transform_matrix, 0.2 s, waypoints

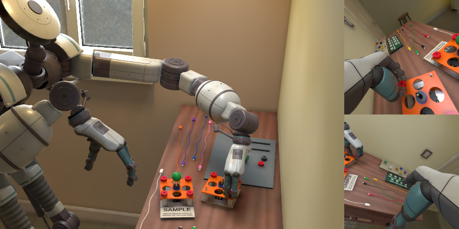R 619 -331 319, 0 0 -100, 100 0 0, 119, tips 21 -14 152, 30 130 154, 6 130 155. L 877 53 73, 1 -2 -100, -21 98 -2, 13, tips 21 -42 152, 34 -76 154, 8 -74 153. Base. Camera 1216 -1279 1059, -35 82 -45, 92 40 1
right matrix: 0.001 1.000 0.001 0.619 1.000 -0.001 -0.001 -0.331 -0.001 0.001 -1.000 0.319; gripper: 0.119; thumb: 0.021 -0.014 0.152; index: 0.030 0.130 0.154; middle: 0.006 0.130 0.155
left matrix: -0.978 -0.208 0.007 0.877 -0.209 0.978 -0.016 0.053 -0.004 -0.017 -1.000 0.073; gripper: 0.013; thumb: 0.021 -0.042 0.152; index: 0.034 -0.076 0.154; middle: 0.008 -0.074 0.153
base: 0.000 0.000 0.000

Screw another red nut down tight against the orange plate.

right matrix: 0.001 1.000 0.000 0.618 1.000 -0.001 0.000 -0.331 0.000 0.000 -1.000 0.319
left matrix: -0.978 -0.208 0.006 0.877 -0.208 0.978 -0.016 0.053 -0.002 -0.017 -1.000 0.073; gripper: 0.000; thumb: 0.022 -0.044 0.151; index: 0.034 -0.075 0.154; middle: 0.009 -0.073 0.153
